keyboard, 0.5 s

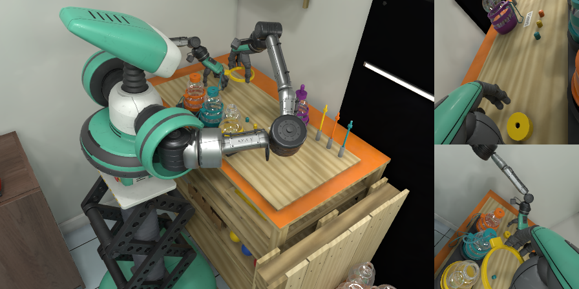R 90 644 1101, 0 100 2, -52 -2 85, 78, tips 15 1 125, 21 93 126, 4 96 125, -13 92 121, -28 91 108. L 3 924 1461, 0 100 0, -96 0 27, 68, tips 15 -5 125, 24 -88 126, 6 -88 126, -10 -40 66, -21 -39 60. Base. Camera 1848, 1 66 75, 100 -2 0

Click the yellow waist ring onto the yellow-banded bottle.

R> a16 f94 w4 q37 x15
